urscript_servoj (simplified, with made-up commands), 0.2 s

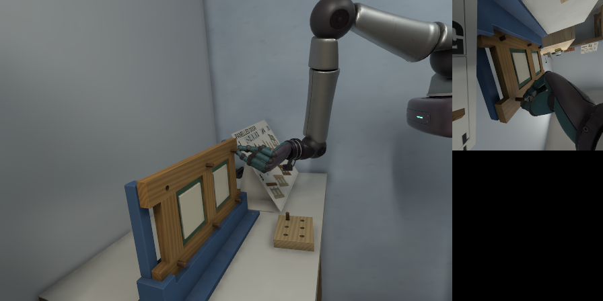R joints -27 72 -20 106 -25 -98 -113, 595 199 229, 87 27 42, -3 86 -50, 0, tips 16 36 125, 17 56 126, 7 45 64, -10 43 58, -22 41 52. Torso joints 821. Base. Camera 367 836 377, 39 -90 -21, -92 -38 -9
servoj([-0.4632, 1.2600, -0.3418, 1.8578, -0.4429, -1.7139, -1.9719])
rq_move(255)
set_thumb([0.016, 0.036, 0.125])
set_index([0.017, 0.056, 0.126])
set_middle([0.007, 0.045, 0.064])
set_ring([-0.010, 0.043, 0.058])
set_little([-0.022, 0.041, 0.052])
set_torso([0.821])
set_base([0.000, 0.000, 0.0000])

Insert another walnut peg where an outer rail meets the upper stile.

servoj([-0.4606, 1.2610, -0.3434, 1.8441, -0.4443, -1.7040, -1.9652])
set_thumb([0.017, 0.045, 0.122])
set_index([0.017, 0.047, 0.123])
set_ring([-0.010, 0.042, 0.057])
set_base([0.000, 0.000, -0.0002])
